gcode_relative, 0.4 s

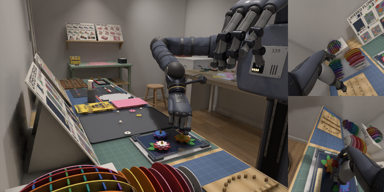R 476 -39 46, 0 -1 -100, 41 91 0, 13, tips 17 27 107, 17 65 108, 6 44 66, -10 42 59, -21 41 54. L 563 206 315, 0 0 -100, -100 0 0, 96, tips 15 12 123, 21 -106 124, 4 -106 125, -13 -107 122, -28 -104 102. Base. Camera 896 445 345, -46 -85 -26, -88 48 2

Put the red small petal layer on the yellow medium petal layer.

T1 G91 G1 X1.0 Y-0.2 Z-4.8 A0.0 B0.0 C0.0 S0.0
